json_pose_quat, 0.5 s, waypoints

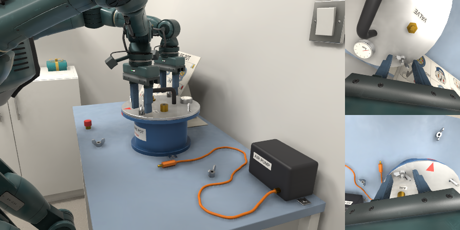R 426 -67 157, -1 0 -100, -39 92 0, 50. L 567 88 156, 0 0 -100, -39 92 0, 49. Base. Camera 231 -846 402, 33 89 -32, 94 -35 0
{"right": {"position": [0.426, -0.067, 0.157], "rotation": [0.003, 0.197, -0.980, -0.002], "gripper": 0.050}, "left": {"position": [0.567, 0.088, 0.156], "rotation": [0.000, 0.199, -0.980, 0.001], "gripper": 0.049}, "base": [0.000, 0.000, 0.000]}

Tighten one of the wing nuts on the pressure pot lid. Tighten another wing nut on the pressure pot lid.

{"right": {"position": [0.426, -0.068, 0.157], "rotation": [0.003, -0.100, -0.995, -0.003], "gripper": 0.024}, "left": {"rotation": [0.001, -0.063, -0.998, 0.000], "gripper": 0.024}}
